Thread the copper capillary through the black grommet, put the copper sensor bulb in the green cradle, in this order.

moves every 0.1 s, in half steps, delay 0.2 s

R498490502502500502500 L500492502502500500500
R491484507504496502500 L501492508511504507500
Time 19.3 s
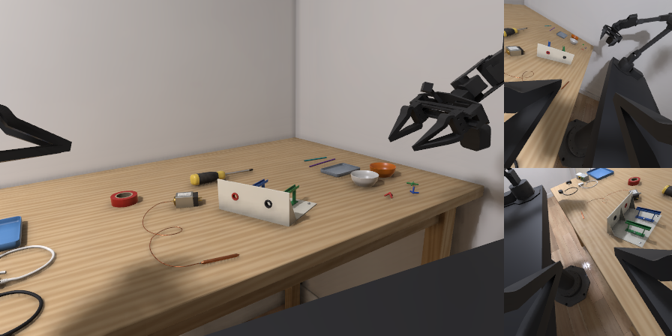C517 R567537411413548488485499599066 L446525349580535549558478421066

R479470514508490503493 L503492514526512520494
R458452527512482503500 L508492525547526538500
R439436539518472503492 L513492535567538555496
R418428549522464502500 L518496545579548566500
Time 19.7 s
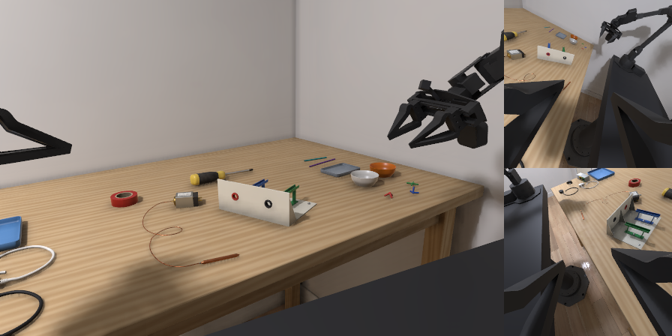C517 R564534413413548485482497598059 L446526350580537548554492416060

R400428554526456500493 L522500550586556571496
R384446557526452494500 L524504554588560573500
R372470556523450490493 L527508556590564571495
R370504551519450486500 L529514560590568569500
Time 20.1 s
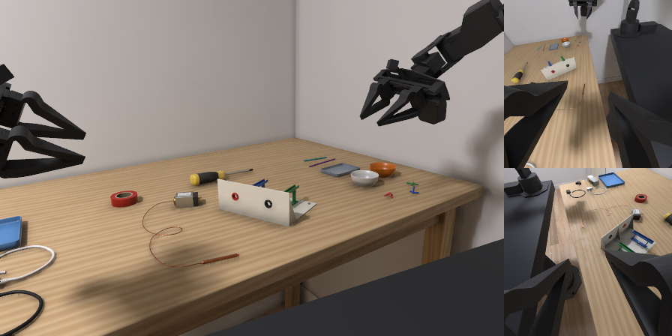C517 R550525421418551473461486591044 L450527357577547543519547414052

R371534542515454483495 L533520562588572569496
R382562533513460481500 L537530563586574567500
R394584525508464479495 L541536565583578566496
R407602513506468479500 L545546567581580564500
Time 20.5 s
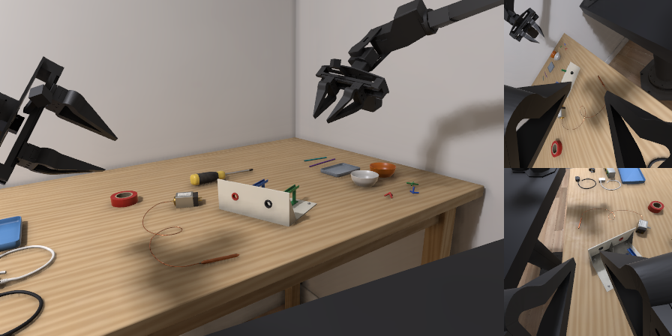C517 R530530429432561458438485577032 L455532365573557538463579451043

R420614504504472478500 L549554566579584562495
R434610497502476480500 L553566564579588560500
R447598494503480484497 L557578562575592558496
R461574495503484488500 L561590557573594556500
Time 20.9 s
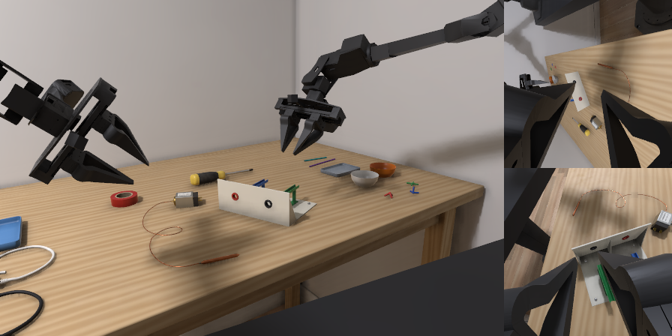C517 R515552430450570448424494565024 L463544375566569530425563522030

R474548498503490492500 L564602553569596555497
R484522499 L564606545564594549500
R490502501502498500500 L561604535556588544500
L550586528543572535500
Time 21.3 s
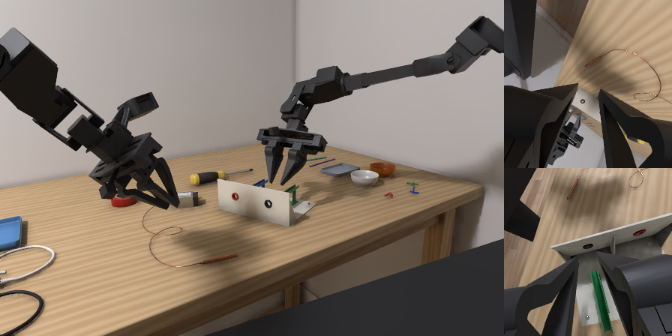C517 R512562429458573446420499561024 L473563382558578522441522578027

L538560521530552524500
L524532518519530513500
L513508517512514505500
hold
